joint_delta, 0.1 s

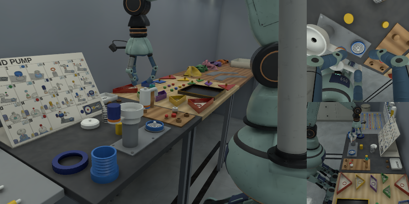R joints -12 5 115 -6 52 105, 374 70 204, -2 -5 -100, 2 -100 5, 48, tips 0 -32 146, 28 16 146, -28 16 146. Torso joints 213. Base. Camera -79 701 376, 50 -81 -31, -84 -54 4

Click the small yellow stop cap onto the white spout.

R562566446518481373501t500500500i500500500m500500500
